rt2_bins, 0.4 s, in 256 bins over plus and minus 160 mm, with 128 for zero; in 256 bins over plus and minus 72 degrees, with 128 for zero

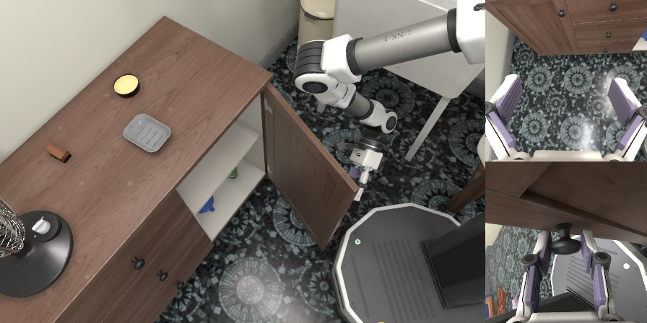R 257 -213 657, 45 71 -54, 23 -68 -70, 34. L 656 260 1051, 64 -35 -68, -66 -71 -26, 96. Camera 536 122 1638, 2 -44 -90, -99 13 -8

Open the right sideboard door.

0 106 115 128 128 129 136 254 128 127 128 128 128 128 0
